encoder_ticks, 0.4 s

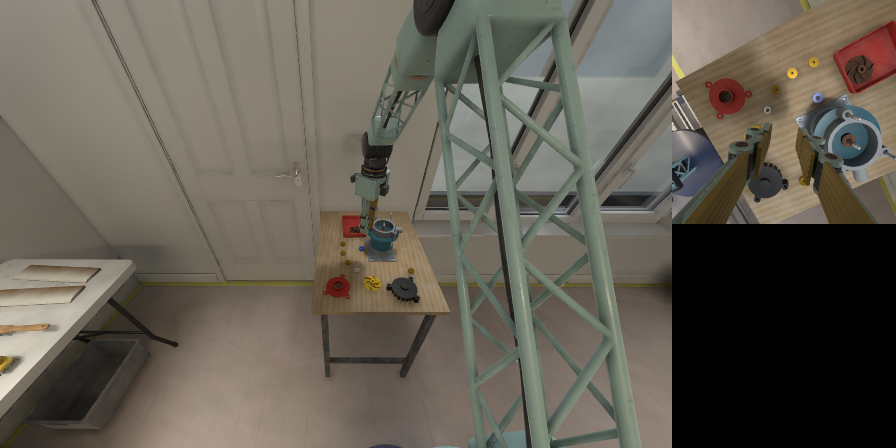R joints -6 37 101 0 42 -50, 806 80 246, 0 0 -100, 82 -57 0, 39. Torso joints 147. Base. Camera 67 210 830, 79 0 -61, 0 -100 0
1982,2474,3192,2051,2524,1483,39,147,0,0,2048

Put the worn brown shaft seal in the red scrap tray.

2046,2538,3043,2048,2612,1552,39,147,0,0,2048
